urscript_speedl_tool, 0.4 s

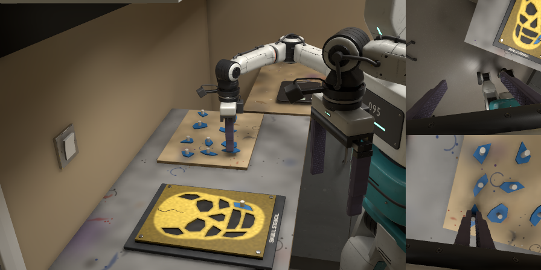R 47 734 1326, -1 100 0, 11 0 99, 11. L 213 490 713, 0 100 0, -24 0 97, 128. Base. Camera 779, -3 46 89, 100 6 0

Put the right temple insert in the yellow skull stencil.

speedl(in_tool([0.031, -0.075, -0.054, 0.00, 0.00, -0.01]), a=5) # right
rq_move(255) # right
speedl(in_tool([0.000, 0.000, 0.000, 0.00, 0.00, 0.00]), a=5) # left
rq_move(0) # left
set_base([0.000, 0.000, 0.000])
